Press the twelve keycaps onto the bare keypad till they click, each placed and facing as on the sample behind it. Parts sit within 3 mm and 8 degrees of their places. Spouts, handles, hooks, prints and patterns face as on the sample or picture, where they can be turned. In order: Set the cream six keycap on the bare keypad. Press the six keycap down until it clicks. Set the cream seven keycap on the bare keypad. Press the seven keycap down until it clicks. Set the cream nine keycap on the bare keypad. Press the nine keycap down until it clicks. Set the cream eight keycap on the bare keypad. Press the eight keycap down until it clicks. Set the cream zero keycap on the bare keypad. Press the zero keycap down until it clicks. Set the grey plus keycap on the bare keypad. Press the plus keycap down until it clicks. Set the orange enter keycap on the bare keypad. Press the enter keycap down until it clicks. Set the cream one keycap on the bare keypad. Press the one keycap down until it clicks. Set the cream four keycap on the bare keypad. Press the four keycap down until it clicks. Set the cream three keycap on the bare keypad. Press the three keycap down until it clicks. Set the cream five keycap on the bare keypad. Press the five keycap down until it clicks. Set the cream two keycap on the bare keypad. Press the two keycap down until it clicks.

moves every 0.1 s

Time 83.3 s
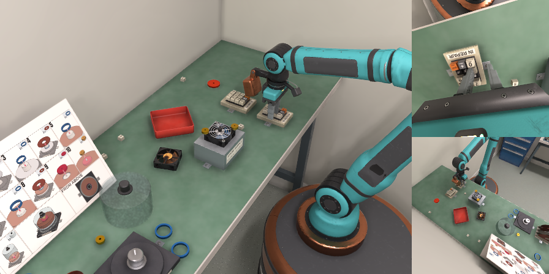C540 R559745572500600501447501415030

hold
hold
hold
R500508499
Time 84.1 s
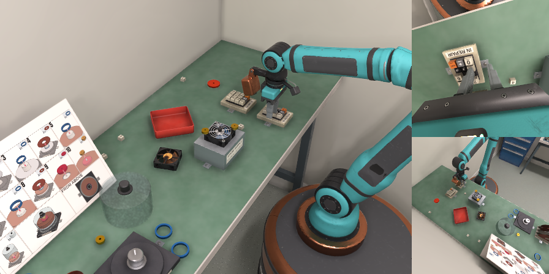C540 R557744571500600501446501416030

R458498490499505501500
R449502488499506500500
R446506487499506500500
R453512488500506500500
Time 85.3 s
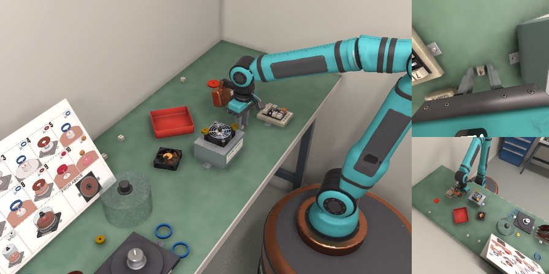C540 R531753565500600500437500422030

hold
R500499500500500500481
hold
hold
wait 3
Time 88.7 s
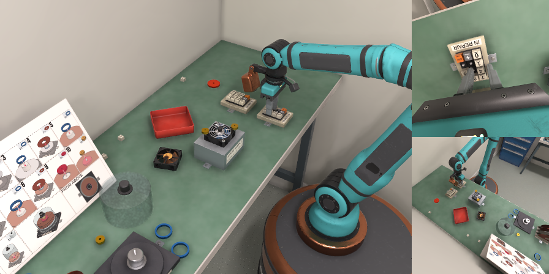C540 R558745578500600500446500416030

R490495487
R490502487
R494508493
R499516497
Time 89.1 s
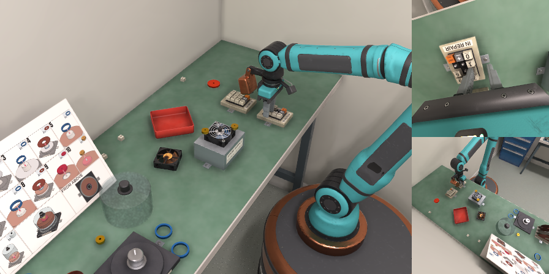C540 R555745574500600500446500416030

R500522500
R500523499
hold
hold
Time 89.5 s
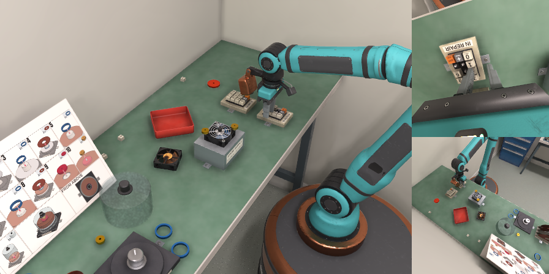C540 R555745574501600503446503416030

R500522499
hold
R500520499
R500508499
R499495500496499501500
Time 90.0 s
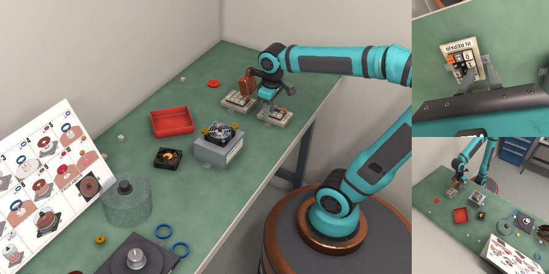C540 R555745574501600503446503416030

R494489504497498501500
R487484511498496501500
R475485522500488501500
R464487532500480500500
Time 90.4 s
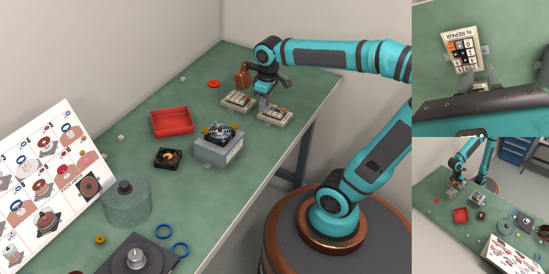C540 R550741579500600501454501411030

R455490539501473500500
R451492543502470499500
R450494544502468500500
R449495545502467500500
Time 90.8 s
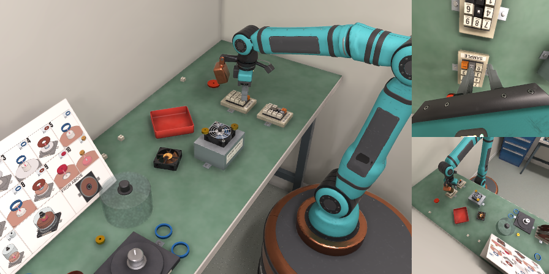C540 R532738593501600503488503401030

R449497545502467500500
R449498545503467501500
R449499544503468501500
R450500544502468501500
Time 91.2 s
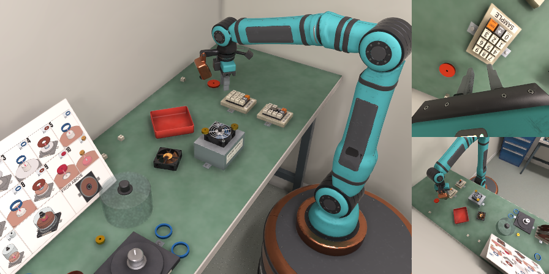C540 R514738609499600505528505404030

R449501544502468501500
R449503544502467501500
R449504544502467502500
R450506544502467502500
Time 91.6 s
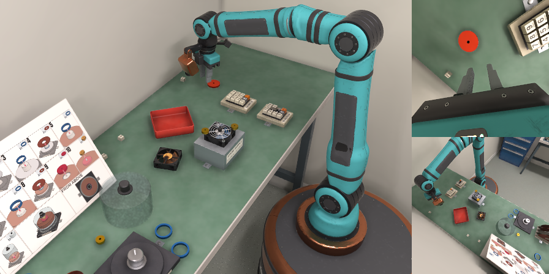C540 R496739624495600506563507422030

R451510544502468502500
R452514542502469502500
R458518537502475502500
R465520530501482502500
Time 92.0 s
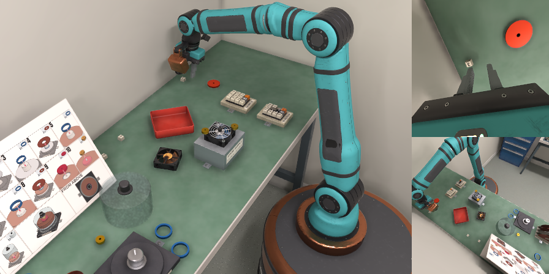C540 R479745639492600505585510449030

R478521519501490501500
R488520510
R496516504
R499512501
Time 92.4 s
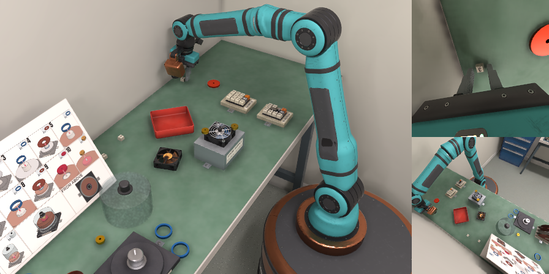C540 R474752643491599505588510454030

hold
R501502499
hold
hold
R501499499500500500481
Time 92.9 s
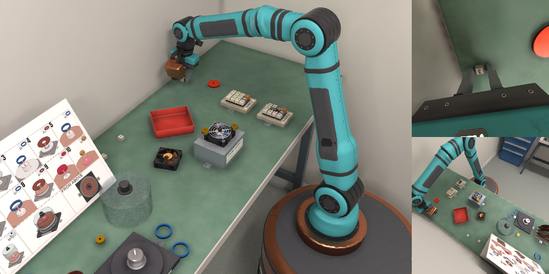C540 R475753643491599505588510454030

hold
hold
hold
hold
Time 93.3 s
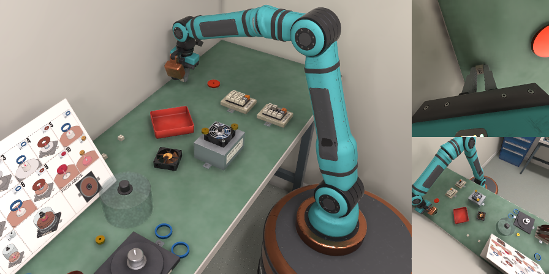C540 R475753642491599505588510454016

hold
R502491499500501500500
R505482497500503500500
R514472491500508500500
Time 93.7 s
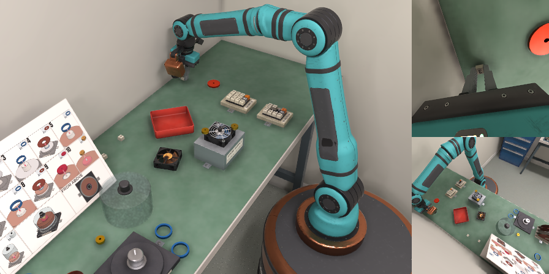C540 R475750642491599505587510452016

R524468484500514500500
R533470478500519500500
R538475474500522500500
R541481473499523499500
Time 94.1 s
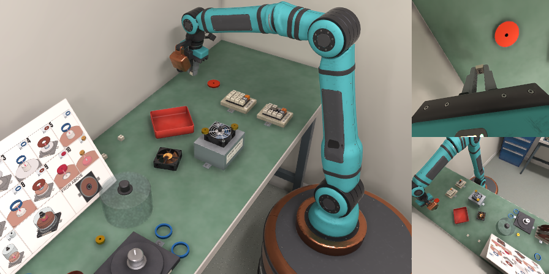C540 R486740635492599507574511434016

R542485472499524499500
R543488472499524499500
R544490471500524500500
R544491471500523500500
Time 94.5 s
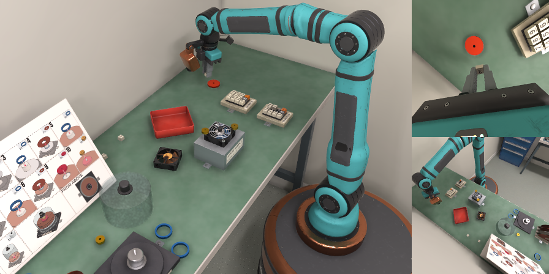C540 R501736625495600508552510415016

R544493470499523500500
R544494471499523499500
R544496471499524499500
R544496471499524499500
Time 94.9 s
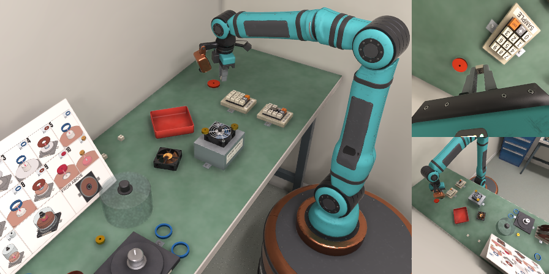C540 R517735615498600508526509404016

R544497470499523500500
R544498470499523500500
R544499470500523500500
R544500471500524499500
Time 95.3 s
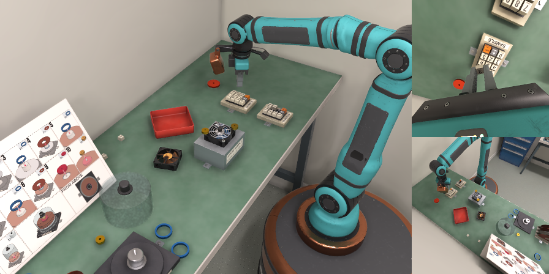C540 R532734605500600508498508400016

R544501471500524499500
R544502471499523500500
R544503471499523500500
R544504470499523500500
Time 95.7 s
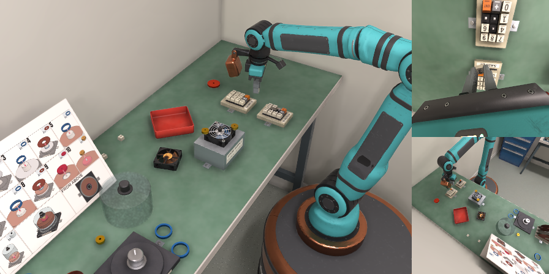C540 R548736596502600507470507405016

R543506471499523500500
R542508472500520500500
R539510474500515500500
R531510479500509500500
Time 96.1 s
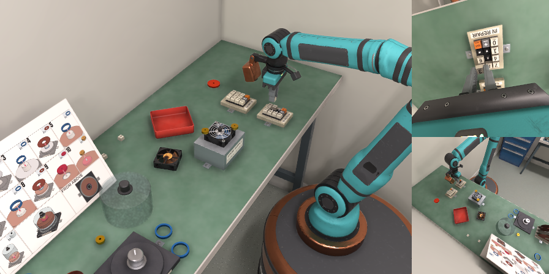C540 R562739586503600506449507414016

R522511485500505500500
R513510492
R506510496
R502506498
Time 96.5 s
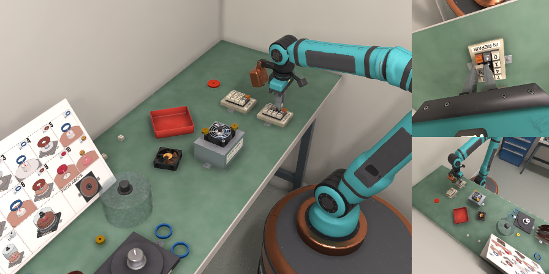C540 R566743584503600506447507416016

hold
hold
hold
R501503500
R501506500
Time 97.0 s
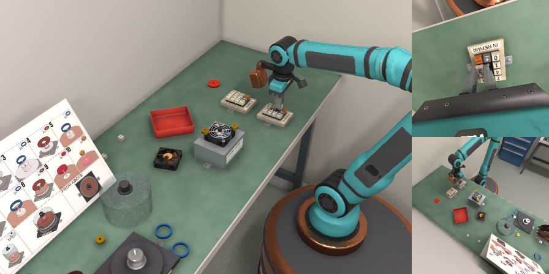C540 R566744583503600506447507416016

R501508500
R500507499
hold
hold
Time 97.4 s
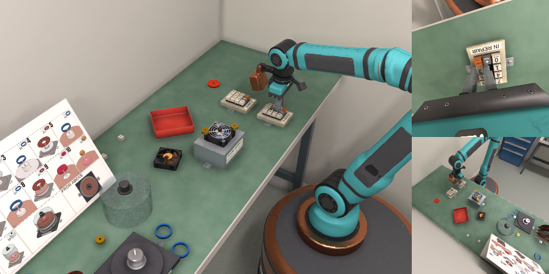C540 R566746583503600506447507416016

hold
R501499500500500500514
hold
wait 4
R500495500
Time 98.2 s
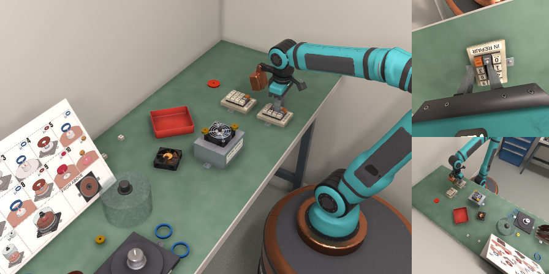C540 R566746583504600506447507416030

R501491501499500500500
R506491507497500502500
R510496513494500504500
R510503512
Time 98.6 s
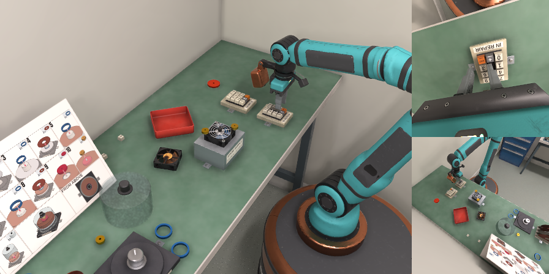C540 R568744585502600503447503415030

R505509507497500502500
R502517501
R501522500
R501522500
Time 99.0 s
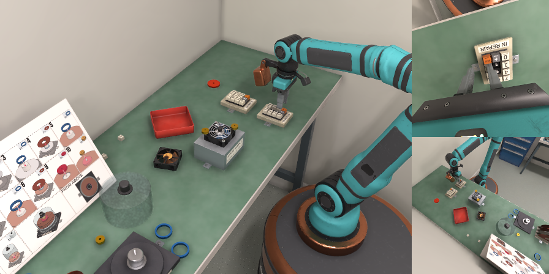C540 R569745587499600500447499415030

R501522500
hold
hold
R501508500
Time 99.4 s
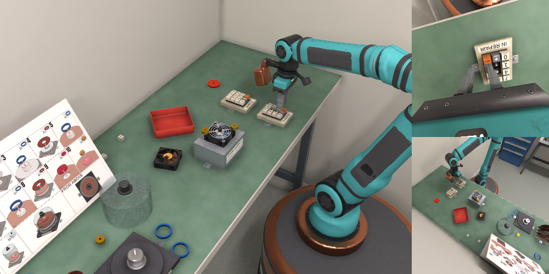C540 R569745587498600498447497415030

R499495499
R493489498502501497500
R484485495502502498500
R469486492501507499500
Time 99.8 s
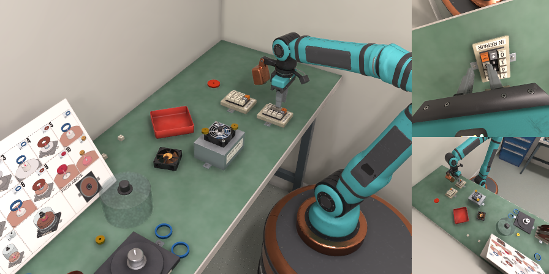C540 R567743587500600499446499416030

R456489488501512500500
R444491486500517500500
R439492484500520500500
R436493483500522501500
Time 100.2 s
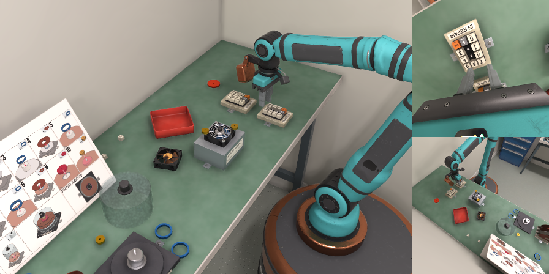C540 R550739582501600500432501426030

R435495483500523501500
R435496483500523501500
R435497483499523501500
R435496483500523501500
